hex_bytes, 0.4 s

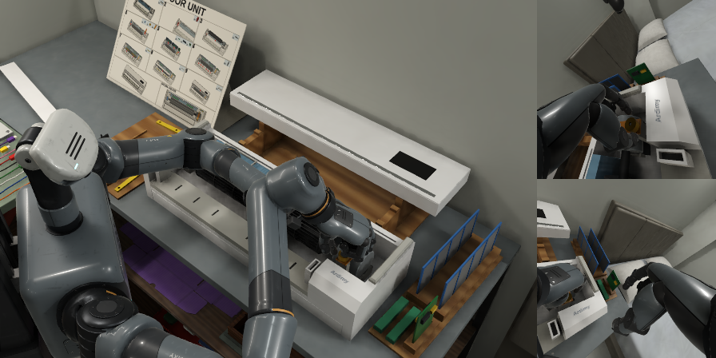R 151 875 709, 0 100 4, 99 0 -17, 38, tips 16 9 123, 27 83 125, 6 44 74, -13 40 66. L 175 1018 821, 6 100 -1, -97 6 24, 22, tips 17 -20 123, 26 -73 125, 6 -44 75, -13 -40 66. Base. Camera 1165, 0 69 72, 100 0 0

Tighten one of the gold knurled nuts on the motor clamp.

8008008008008008009A68008008008008008008008008008008008007FD7ED6FA800800800C58800800800800800800800800800800800800800800800
